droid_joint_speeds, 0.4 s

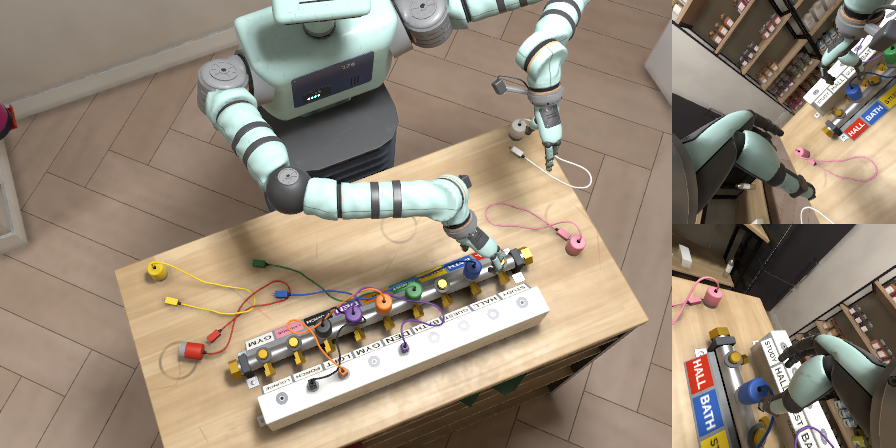R joints 106 18 -77 66 -127 73 -154, 571 132 165, 2 0 -100, 87 50 1, 53, tips 13 6 105, 20 72 105, 6 72 105. L joints 94 100 -60 122 118 -91 76, 443 309 279, 0 0 -100, -100 0 0, 52, tips 12 5 105, 13 -83 105, 6 -37 62. Torso joints 255. Base. Camera 970 -275 1572, -38 11 -92, 37 93 -4

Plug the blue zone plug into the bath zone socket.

[0.03, 0.01, 0.01, 0.00, 0.02, 0.02, -0.02, 0.33, 0.000, 0.000, 0.000, 0.000, 0.000, 0.000, 0.000, 0.000, 0.000, 0.00, 0.00, 0.00, 0.00, 0.00, 0.00, 0.00, 0.35, 0.000, 0.000, 0.000, 0.000, 0.000, 0.000, 0.000, 0.000, 0.000, 0.000, 0.000, 0.000, 0.000]
